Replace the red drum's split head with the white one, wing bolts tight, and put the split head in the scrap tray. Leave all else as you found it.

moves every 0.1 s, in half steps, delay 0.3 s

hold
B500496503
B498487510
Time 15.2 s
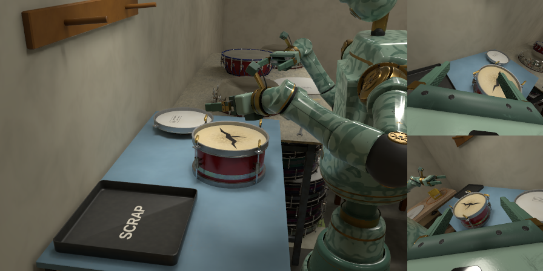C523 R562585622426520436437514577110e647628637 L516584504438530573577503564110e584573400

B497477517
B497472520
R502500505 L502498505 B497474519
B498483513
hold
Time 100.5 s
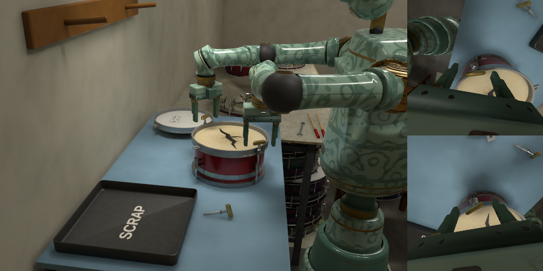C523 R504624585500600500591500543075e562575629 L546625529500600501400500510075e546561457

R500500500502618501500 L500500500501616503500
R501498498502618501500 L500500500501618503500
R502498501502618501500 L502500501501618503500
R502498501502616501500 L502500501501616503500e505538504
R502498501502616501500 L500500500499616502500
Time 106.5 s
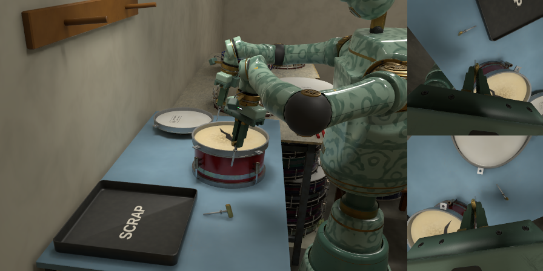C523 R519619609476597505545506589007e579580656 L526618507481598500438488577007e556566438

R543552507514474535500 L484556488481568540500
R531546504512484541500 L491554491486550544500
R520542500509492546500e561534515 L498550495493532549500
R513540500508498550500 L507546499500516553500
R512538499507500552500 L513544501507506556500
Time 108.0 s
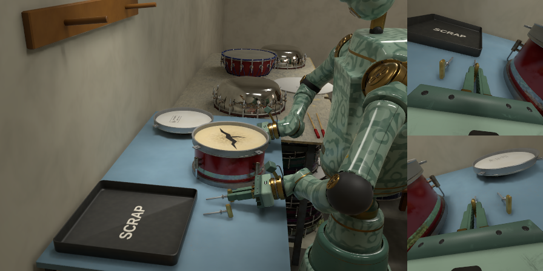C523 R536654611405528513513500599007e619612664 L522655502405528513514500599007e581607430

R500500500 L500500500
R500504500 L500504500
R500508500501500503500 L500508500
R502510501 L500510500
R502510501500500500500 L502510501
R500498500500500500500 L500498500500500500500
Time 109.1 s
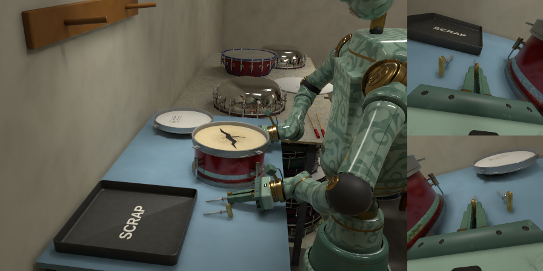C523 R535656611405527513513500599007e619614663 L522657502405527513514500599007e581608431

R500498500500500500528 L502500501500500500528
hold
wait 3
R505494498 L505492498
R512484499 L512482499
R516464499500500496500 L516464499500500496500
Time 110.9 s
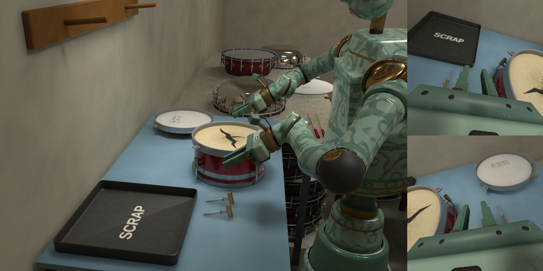C523 R530626608418557511513500599027e607602667 L518627506419557511513500599027e571593428

R496490447 L510490549
R499494473 L507494528
R501498489
hold
hold
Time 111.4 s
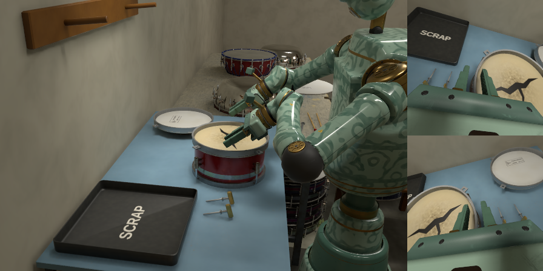C523 R527620590422562511514500599027e589608650 L520621525422562510513500599027e558598447

hold
hold
R504508502 L501508498
R505518503501498503500 L499518497
R503528503 L496528498
R501534503 L496534500
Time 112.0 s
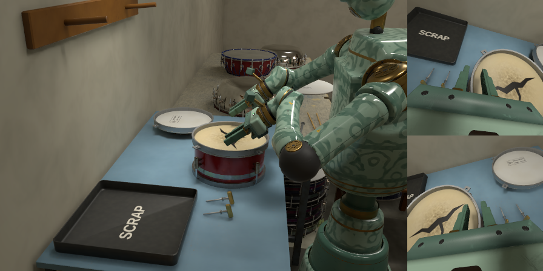C523 R527619589422562511514500599027e588609649 L520620526422561511513500599027e558598449

R499530502 L496530500
R500520500 L498520499
R500508500 L500510500
R500502500
hold
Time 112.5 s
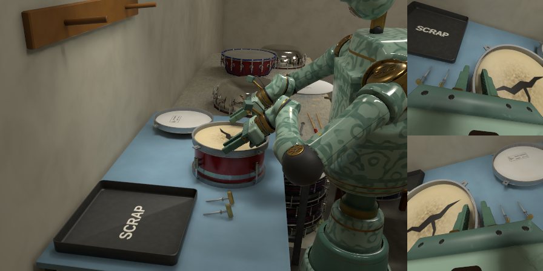C523 R527627589422561510513500599027e591610651 L519628526422561510513500599027e560600448

R500500500500500500473 L502498501499500497473
hold
L500498500500500500500
hold
hold
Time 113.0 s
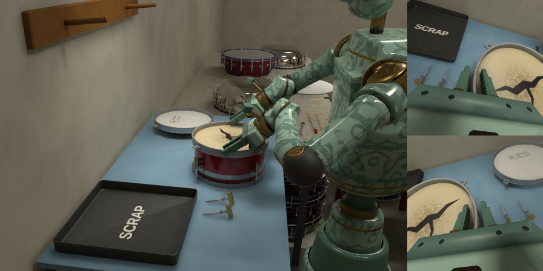C523 R527628589422561510513500599012e592610651 L519629526422562510513500599010e560601448

hold
R502492501 L501492498
R501484503 L501484498
R499470502 L501472498
R499462502 L501462498
R499458502 L501458498
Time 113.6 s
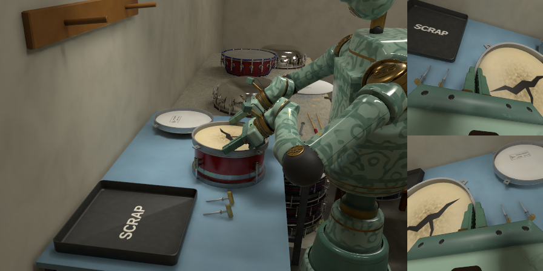C523 R527627589422561509512500599005e592610651 L519628526423562511514500599005e559600448

R499458502 L500458500
R499466502 L500466500
R499478502 L501478498
hold
L501496498
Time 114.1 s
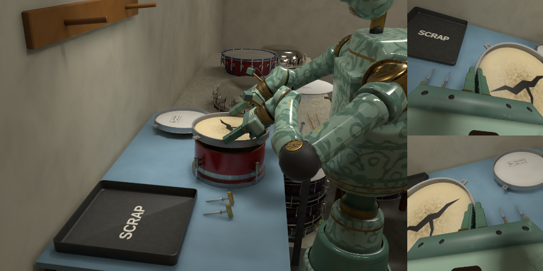C523 R527618589422561509512500599005e589608650 L519619526423562511514500599005e557597449

R501498503
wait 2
L501498498 B500505500
B501513500
B501522500
B502530500
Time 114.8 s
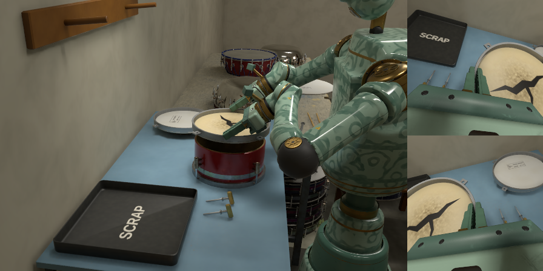C523 R527616589422561509512500599005e588607650 L519617526422562511514500599005e557596449

B502537500
B502544501
B503550501
B503554500
B503556500
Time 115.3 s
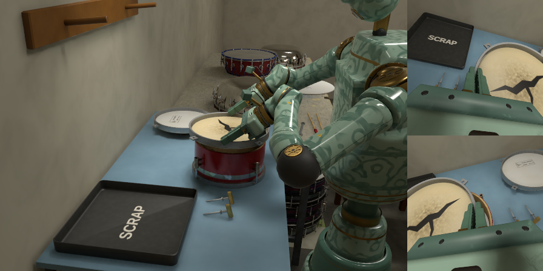C523 R524616576422561509512500599005e585607637 L516617513422562511514500599005e554596436

B503557500
B503556501
B503554501
B503550500
B503545500
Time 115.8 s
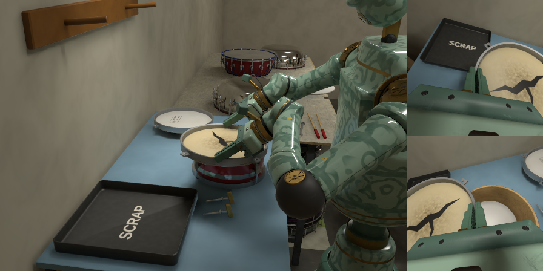C523 R519616547422561509512500599005e580607608 L511617484422562511514500599005e549596407

B502539500
B502531500
B501523501
B501514501
hold
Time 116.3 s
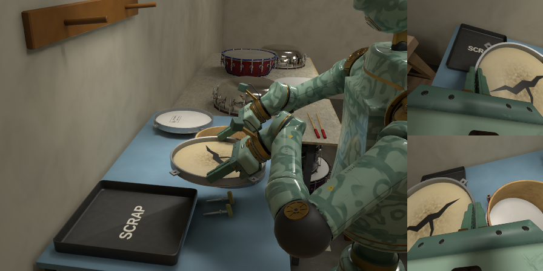C523 R514616521422561509512500599005e575607582 L506617458422562511514500599005e544596381

hold
hold
hold
hold
hold
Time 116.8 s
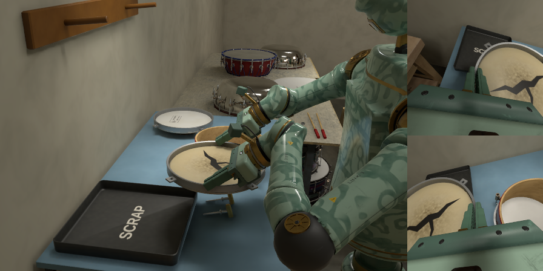C523 R512616515422561509511500599005e573607576 L505617452422562510513500599005e543596375

hold
R487506499500500500500 L487506499500500500500
R471514495 L470514497
R448528493 L445526494
R427538491500502500500 L426536492
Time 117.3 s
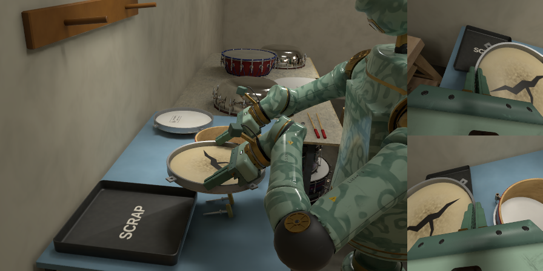C523 R513616515422561509511500599005e573607576 L505617452422562510513500599005e543596375

R416544490 L416542492
R413544488 L411544492
R413546488 L409544491501500503500
R413546488500502500500 L411544492
R417544488 L416542492
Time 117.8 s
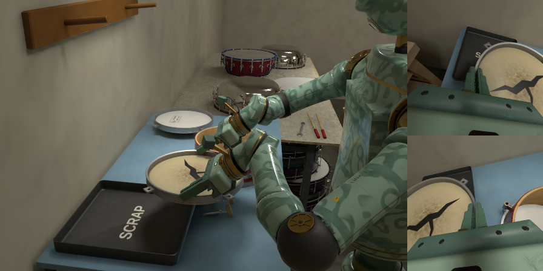C523 R494625513422562509511500599004e568606571 L486626450423563511514500599005e543595373

R424538489 L419538493
R432534490 L430532494
R441530490498502499500 L438526496499500502500
R446526493 L444524496
R451522493500502500500 L449520496
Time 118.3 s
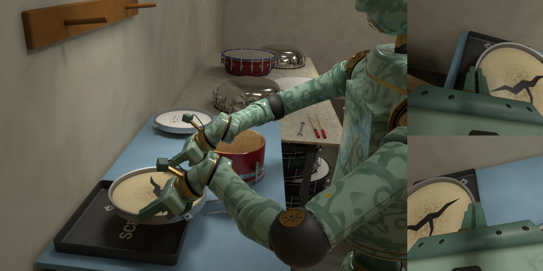C523 R473636511422561509511500599004e561605562 L464637447423563511515500599005e541596378

R464516492 L463514498
R478510494 L477508498502500501500
R491502496 L491502500
L499498502
hold
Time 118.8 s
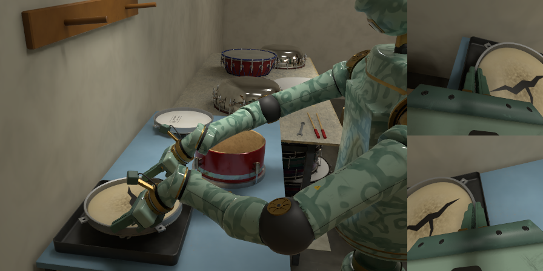C523 R458643509422562509512500599004e556603552 L449644446423563511515501599005e538596385

hold
R501500498 L503498503
R501502498 L503500503
R500504500 L503504503502498501500
R500508500 L505506504
R501510498500500500500 L505508504500498500500
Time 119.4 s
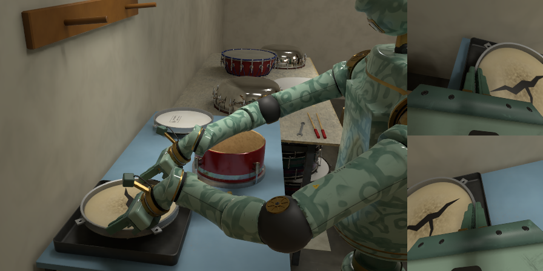C523 R456644509422561509512500599004e555603550 L448645445423562512515500599005e538596386

R503510499 L505508503
R501508498 L505508503502498501500
R501508498 L504510502
R503508499 L503510503
R503510499 L503508503
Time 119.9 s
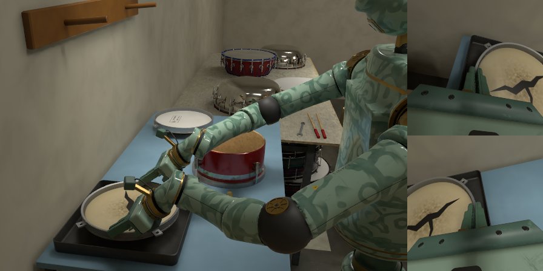C523 R456647510422561509511500599004e555603550 L448648446423562510514500599005e538598387

R501510498 L503508503
R502510496 L501508503
R503510497 L503508503
R503510497 L504508502
R501510498 L503510503
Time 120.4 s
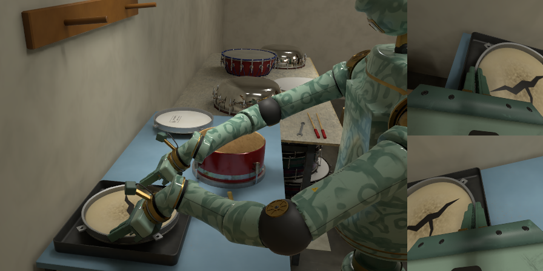C523 R456650510422561509511500599004e556604549 L448651446422562511514500599005e539599388

R501510498 L503510503
R502508496 L503510503
R502508496 L504508502
R502508496 L504508502
R503510499 L503508503
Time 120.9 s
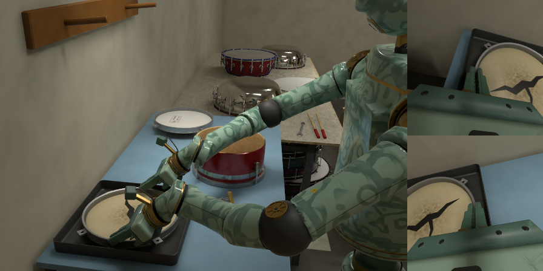C523 R456653510422561509511499599004e556605548 L448653446422562510514500599005e539600388

R503510499 L503508503
R503498499 L502496501500500500500
hold
hold
hold
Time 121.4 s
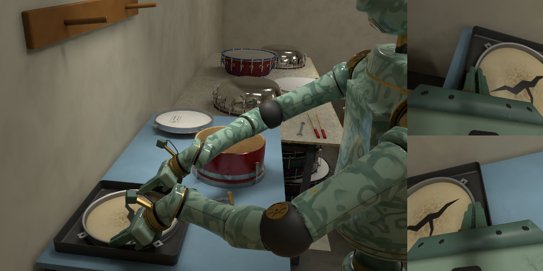C523 R456654509421561509511499599005e556606547 L449655445422562511514500599005e539601389

hold
R500498500500500500500 L501498503
R501498498500500500510 L501498503500500500510
R501498498498502499508 L503498503500500500508
hold
hold
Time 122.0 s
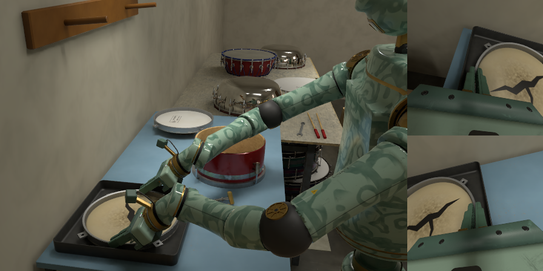C523 R456654509422561509511499599004e556606548 L448655446422562511514501599005e539601389

R502496501 L500496500
R502488501 L500488500
R502476501 L500476500
R501462503 L502460501
R503450508502500501505 L504448506500498500505
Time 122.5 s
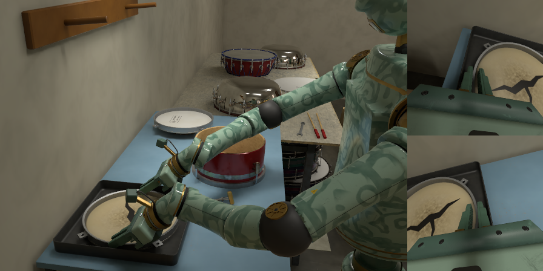C523 R456654509422562509512500599012e556605547 L449655446422562511514500599013e539601389

R507442523501500503500 L507442523502498501500
R510440544499500502508 L510440544501500503508
R515442567499500502500 L516440569500500504500
R520448580500502504500 L519444582502500505500
R524454586500502504500 L521452589502500505500
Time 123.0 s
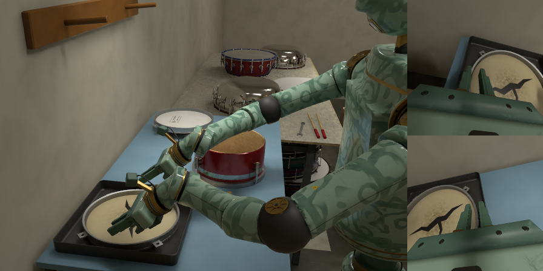C523 R457643511421561509512500599017e556603553 L449644448422562510513500599018e538597387

R522462581500502504500 L519460582500498504500
R515474562 L515472562500498504500
R511486538 L511484538
R504492515 L506492516
hold
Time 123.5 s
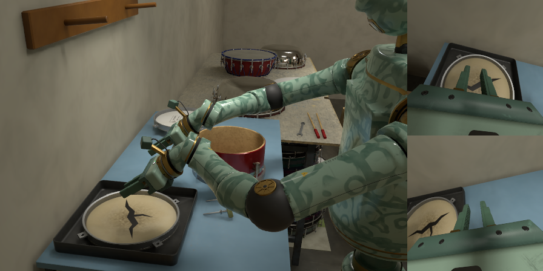C523 R462629532419558510513501599024e563598572 L454630469420558511513500599025e534595400

R500500500 L500500500
R502500501
hold
B500497500
B500491500
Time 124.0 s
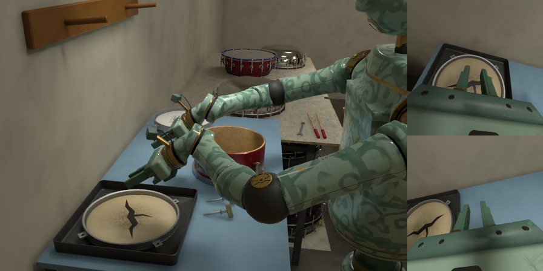C523 R463627537419558510513501599024e565596576 L455628474419557510512499599025e533595404

B500486500
B500481500
B499476500
B499471500
B500467500
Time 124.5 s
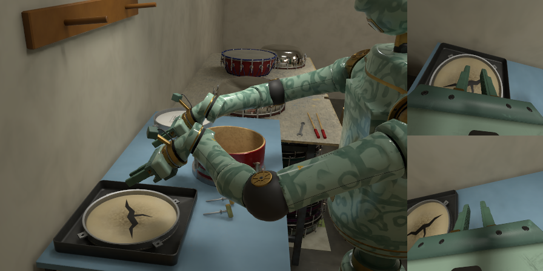C523 R464627541419558510513501599024e566596581 L456628479419557511513499599025e534595410

B500462500
B499458500
B499454500
B499451499
B499448499
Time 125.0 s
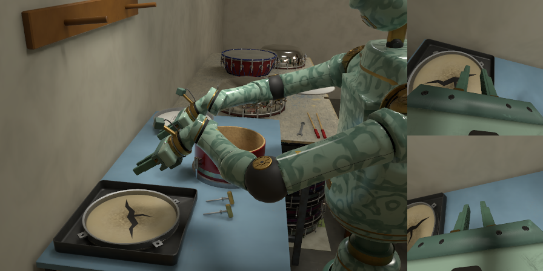C523 R466627557419558510513501599024e568596596 L458628494419557511513499599025e536595424

B499446500
B499443500
B499442500
B499441500
B499440499
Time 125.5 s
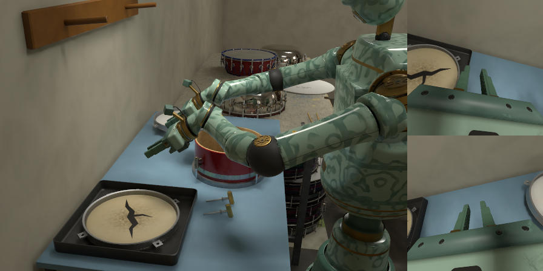C523 R471627587419558510513501599024e573596629 L462628524419557511513499599025e541595457

B499440499
B499440500
B499441500
B499442500
B499444499
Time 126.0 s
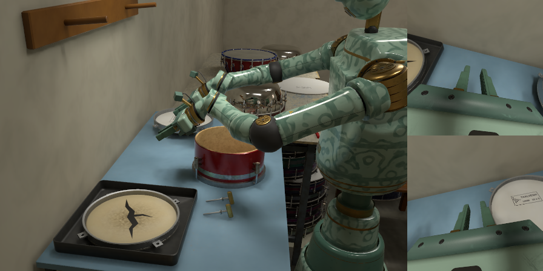C523 R476627620419558511513501599024e578596661 L467628557419557511513499599025e546595490

B499446499
R501498498 B500448500
B500452500
B499455500
B499459500
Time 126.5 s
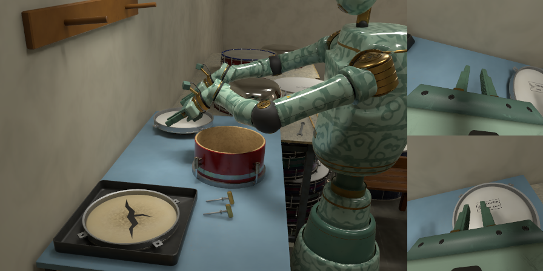C523 R480627647419558511514501599024e582596686 L471628585419557511513500599025e549595514

B499463500
B499468500
B500473500
B500477499
B500482500
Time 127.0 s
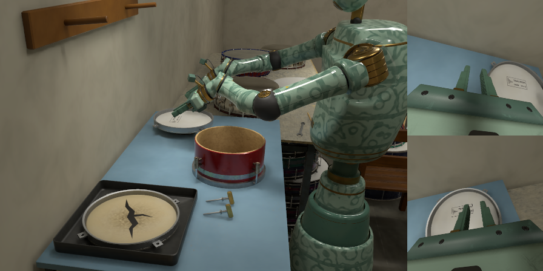C523 R484627671419558511514501599024e586596709 L475628609419557511513500599025e553595538

B500487500
B500493500
hold
hold
hold
